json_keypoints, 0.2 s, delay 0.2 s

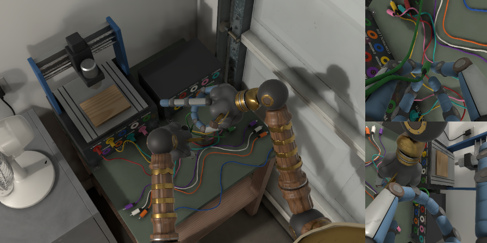R 728 -239 1141, 59 50 -63, 77 -59 25, 0, tips 0 -7 164, 129 0 171, 0 8 164, -115 0 177. L 766 -209 916, 26 -39 -88, -95 -24 -17, 27, tips 0 26 178, 22 1 179, 1 -21 179, -21 0 179. Base. Camera 157 167 2301, 42 -27 -87, -58 -81 -3
{"right": {"points": [657.0, -299.4, 1216.2, 720.6, -233.4, 1138.1, 735.9, -245.2, 1143.1], "thumb": [0.0, -6.6, 164.4], "index": [128.8, 0.0, 171.3], "middle": [0.0, 8.3, 164.5], "ring": [-115.2, 0.0, 177.2]}, "left": {"points": [735.5, -162.2, 1021.7, 743.8, -215.1, 911.7, 789.0, -203.5, 919.7], "thumb": [0.0, 25.7, 178.3], "index": [22.4, 0.5, 179.0], "middle": [0.5, -21.3, 178.6], "ring": [-20.6, -0.2, 178.7]}, "base": [0.0, 0.0, 0.000]}

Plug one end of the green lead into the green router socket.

{"right": {"points": [657.1, -299.5, 1216.1, 720.7, -233.4, 1138.0, 736.0, -245.2, 1143.1], "thumb": [0.0, 2.9, 156.7], "index": [128.6, -0.1, 171.5], "middle": [0.0, -6.6, 152.8], "ring": [-115.3, 0.0, 177.1]}, "left": {"points": [751.3, -176.0, 1027.6, 760.3, -218.8, 915.4, 781.1, -214.2, 917.3], "thumb": [0.0, 12.7, 172.5], "index": [3.5, 0.2, 168.5], "middle": [0.2, -2.5, 168.6], "ring": [-1.3, -0.2, 168.5]}}
